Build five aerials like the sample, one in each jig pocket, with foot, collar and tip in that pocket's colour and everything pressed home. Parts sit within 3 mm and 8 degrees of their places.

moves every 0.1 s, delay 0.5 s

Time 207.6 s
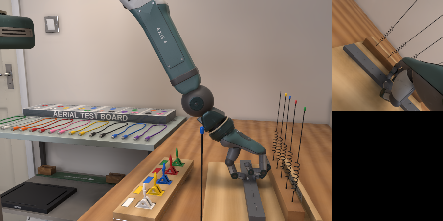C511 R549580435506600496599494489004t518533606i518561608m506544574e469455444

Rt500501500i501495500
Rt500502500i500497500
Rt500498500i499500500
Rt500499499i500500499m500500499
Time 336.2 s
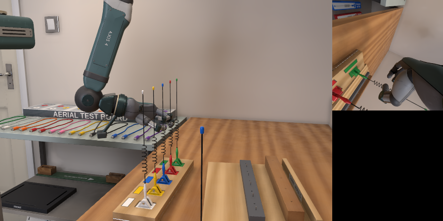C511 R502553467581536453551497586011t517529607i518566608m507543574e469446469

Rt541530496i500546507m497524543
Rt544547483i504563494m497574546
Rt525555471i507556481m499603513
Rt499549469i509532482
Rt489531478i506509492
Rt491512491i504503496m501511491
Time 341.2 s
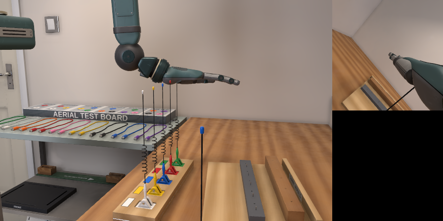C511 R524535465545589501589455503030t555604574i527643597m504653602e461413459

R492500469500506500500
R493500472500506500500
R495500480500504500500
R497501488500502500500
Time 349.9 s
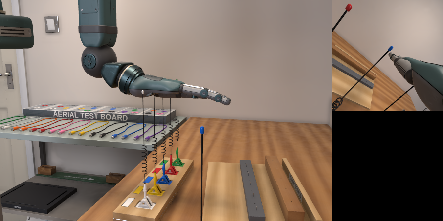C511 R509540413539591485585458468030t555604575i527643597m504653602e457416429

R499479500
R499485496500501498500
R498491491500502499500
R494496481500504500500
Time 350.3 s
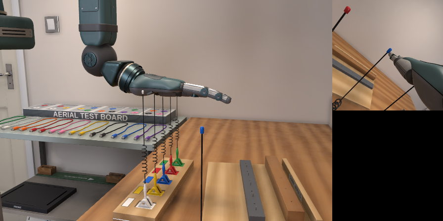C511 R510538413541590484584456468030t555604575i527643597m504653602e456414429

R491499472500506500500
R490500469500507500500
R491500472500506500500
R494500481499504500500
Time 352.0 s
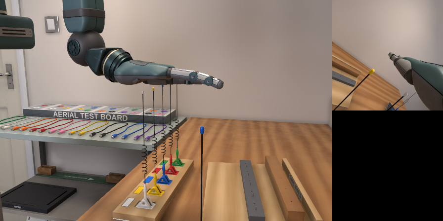C511 R504533396541588478578453458030t555604575i527643597m504653602e451411421

R500516501
R500517500
R500518500
R501518500
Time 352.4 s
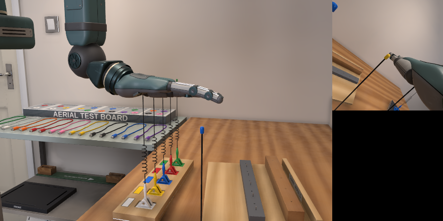C511 R505538396541588478578453458030t555604575i527643597m504653602e453417420

R502516500
R503510500
R503503499
R503493499
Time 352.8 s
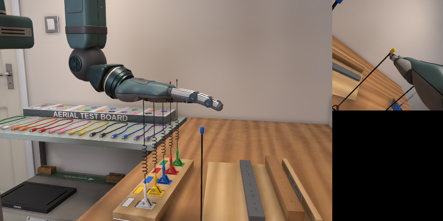C511 R504540396538590479579457457030t555604575i527643597m504653602e453417419

R502484500
R501479501
R500478500
R500476500
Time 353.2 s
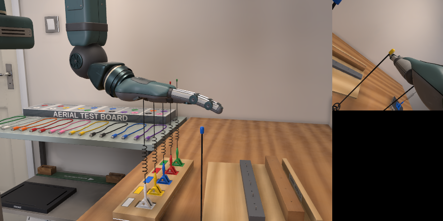C511 R504540396537591480580458457030t555604575i527643597m504653602e453416420

R500476500
R500484500
hold
R500500500
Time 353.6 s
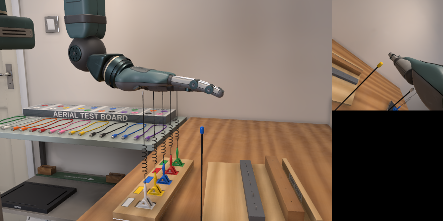C511 R504532396541589478578454458030t555604575i527643597m504653602e450410421

hold
R500499500
R500490500
R500481500
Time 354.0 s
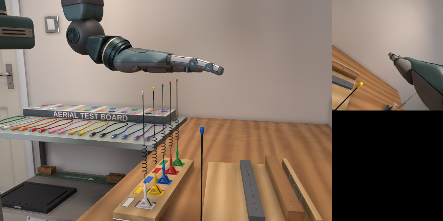C511 R504525396541588478578453458030t555604575i527643597m504653602e447404423

R499477500
R499479500
R500487500
hold
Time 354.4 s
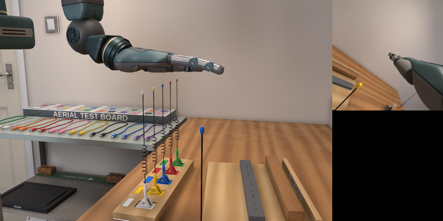C511 R505522396541588478578453458030t555604575i527643597m504653602e446403423

hold
hold
hold
Rt511492504i498495506m500493507
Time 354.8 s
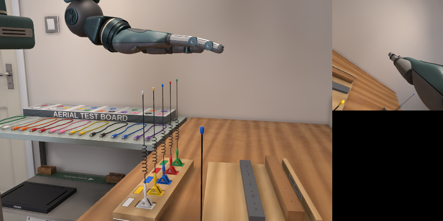C511 R504515396541588477577453458030t555604575i527643597m504653602e441396426

Rt523467520i494484516m499455524
Rt514438538i491473522m500409508
Rt480415544i491473518m502405469
Rt441414530i494477512m502440450
Rt450443513m502481463
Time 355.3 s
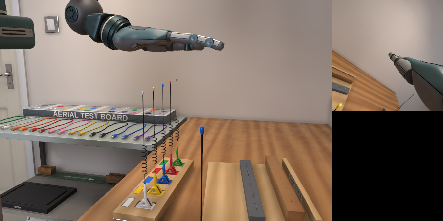C511 R504515396541588478578453458030t556604575i527643597m504653602e441396426

Rt467470499
hold
Rt493501500i500495502
R499499502497498501500t496512501i500482499
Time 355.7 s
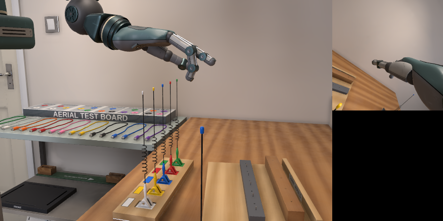C511 R504515396541588478578453458037t563531619i517615620m505552599e441396426

R498497505494496503500i500484500
R498495507492494504500t499511498i500488494
R497495507491494504500t500509493i501488483
R497495507490494505500t500511486i501489484
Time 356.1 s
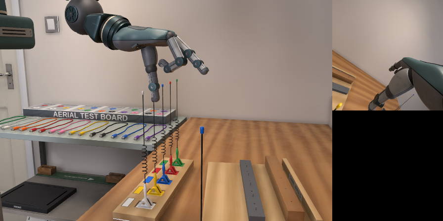C511 R504515396541588478578453458071t518489624i515606624m506544575e441396426

R497496508490493505500t501510484i501491489
R497497509490493505500t501511488i501491497
R497497509490493505500t501512494i501488500
R497497508489493504500t501510498i502489501
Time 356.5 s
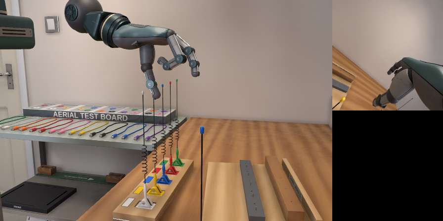C511 R503513398539587471583453469043t515505623i515583618m506544575e440394428

R496498509489493504500t501510499i501493500
R496499509490493505500t501507500i501495500
R496499509490493505500i500496500
R496499509489493504500t500505500i500499500
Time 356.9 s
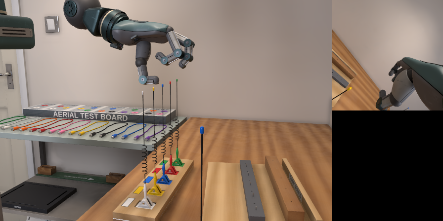C511 R502511401536585461589456486022t517520607i517569607m506544575e439392430

R496499510489492504500t500499499i501495498m500500498
R496500510489493504500t500502500i500499500m500500499
R496500509490493504500t500500499i500499500
R496501509490493504500t500506498i500495498m500500499
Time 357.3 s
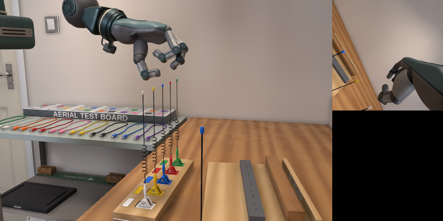C511 R500511404535581453592460500009t518529606i518562608m506544575e439391433

R497502509489493504500t500501500i500501500m500500501
R497502509489492504500t500499501
R496502509489493504500t500499501
R496503509489493503500
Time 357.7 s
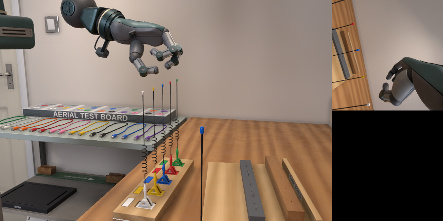C511 R498510408536574444593467517005t518532606i519559607m506544573e440391435

R497505509489493503500t500501500
R497506508489493503500
R496506508489493503500
R497507506492495503500
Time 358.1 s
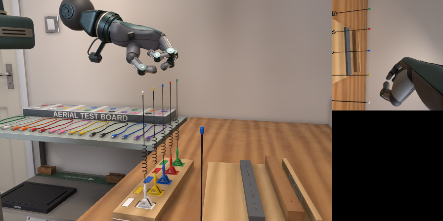C511 R497510411539567436592477532003t518533606i519559607m506544574e441391436

R498510503495497502500
R499511502497498501500
R499511502
R500507501499499500500
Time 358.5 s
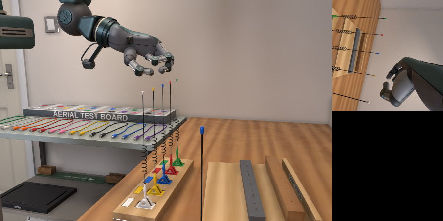C511 R496512415543557430589488545003t518534606i519560607m506544574e445394437

hold
hold
R500503500
R501506500
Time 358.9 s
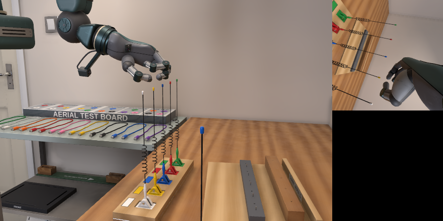C511 R495516416545553428587494550003t518534606i519560607m506544574e448399437

R501506500
R500506500
R500505500
R500503500
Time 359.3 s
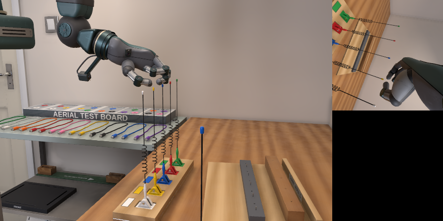C511 R495518416545553428586494550003t518534606i519560607m506544574e450400437

hold
hold
Rt500504500i500496500
hold
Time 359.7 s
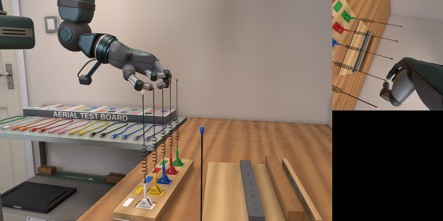C511 R495520416546553428586494550003t518534606i519560607m506544574e451403436

Ri500495500
Rt500502500i501495500
Ri501495500
Rt500497500i500499500
Rt500499499i500500499m500500499
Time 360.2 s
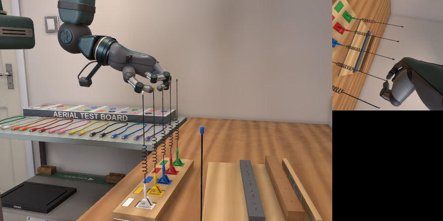C511 R495521416546553428586494550000t518537606i519557608m506544574e452403436

Rm500500497
Rt500502499i500498499
hold
Rm500500498
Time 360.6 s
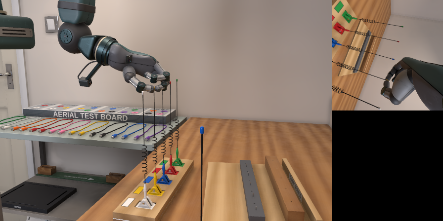C511 R495521416546553428586494550000t518538607i519553608m506544574e452403436

hold
hold
hold
R500499500
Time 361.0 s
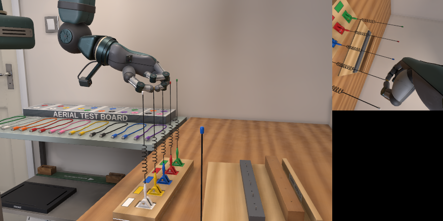C511 R495521416546553428586494550000t518537606i519553607m506544572e452403436

R500498500
hold
R499499500
hold
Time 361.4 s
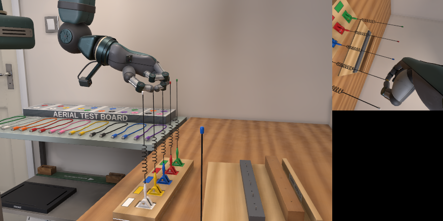C511 R495521416546553428586494550000t518537606i519552607m506544570e452403436

hold
R500500500
hold
hold
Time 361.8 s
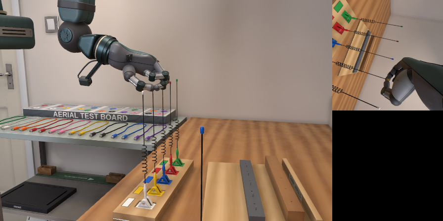C511 R495520416546553428586494550000t518538605i519552607m506544570e451402436

R501500499
R501500498
R501500498500500500500
R501500497
R501499498500501500500
R501499499
R501500499500500500500
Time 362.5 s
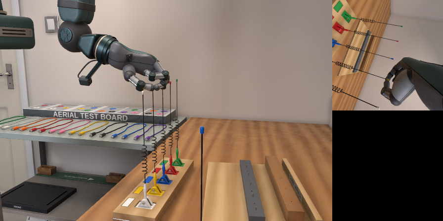C511 R495520416545553428586494550000t518538605i519552607m506544570e451402436

R500501500
R500501500
R500501500
hold
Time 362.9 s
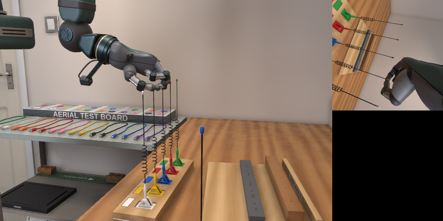C511 R496520415545553428587494550000t518538605i519552607m506544570e451402436

hold
hold
hold
hold
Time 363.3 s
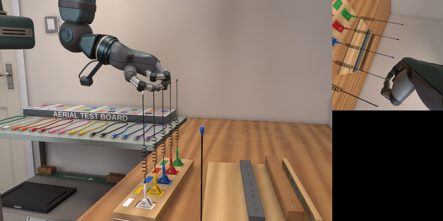C511 R496520415545553428587494550000t518538605i519552607m506544570e451403436

Rt500499501i500503501m500500501
Rt500497501i499507501m500500502
Rt500496501i499508501m500499503
Ri499506500m500500502
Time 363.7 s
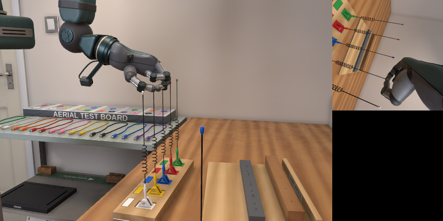C511 R496521415545553428587494550000t518538605i519552607m506544570e451403436

Rt500498500m500500502
hold
hold
hold
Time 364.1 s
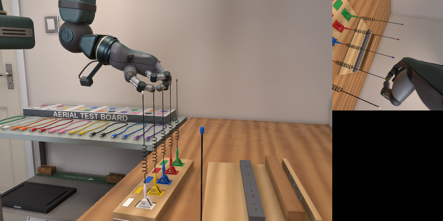C511 R496521415545553428587494550000t518535606i519558608m506543572e451403436

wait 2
R500498500
R500496500
R500494500
R500493500
R500493500
R499494500
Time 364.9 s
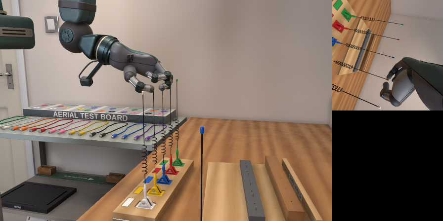C511 R496520415545553428587494550004t518534606i518561608m506543574e451402436

hold
R500499500
hold
hold
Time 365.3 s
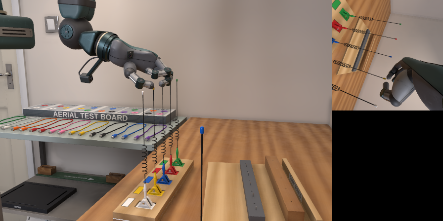C511 R496518415545553428587494550004t518534606i518561608m506543574e449399436

R500490500
R500479500
R499476500
R499479500
R500488500
